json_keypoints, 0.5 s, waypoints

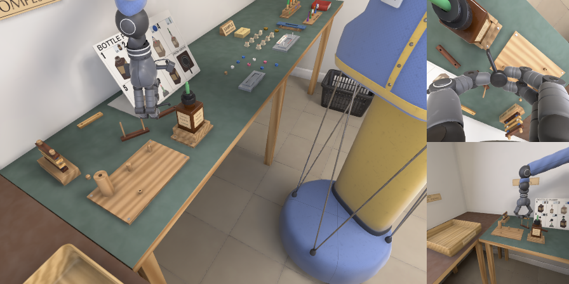R 768 -235 161, 0 0 -100, 38 92 0, 19, tips 0 -23 157, 15 20 159, -15 19 159. Base. Camera 829 449 651, -25 -68 -69, -93 38 -3
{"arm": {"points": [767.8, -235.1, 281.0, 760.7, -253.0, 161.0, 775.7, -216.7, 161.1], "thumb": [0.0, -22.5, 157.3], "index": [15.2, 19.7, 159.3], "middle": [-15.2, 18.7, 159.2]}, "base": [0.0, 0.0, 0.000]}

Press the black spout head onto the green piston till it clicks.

{"arm": {"points": [698.2, -252.5, 342.1, 687.7, -259.5, 222.1, 707.8, -245.3, 222.0], "thumb": [0.0, -6.9, 149.0], "index": [15.2, 5.0, 152.3], "middle": [-15.2, 5.1, 152.9]}}
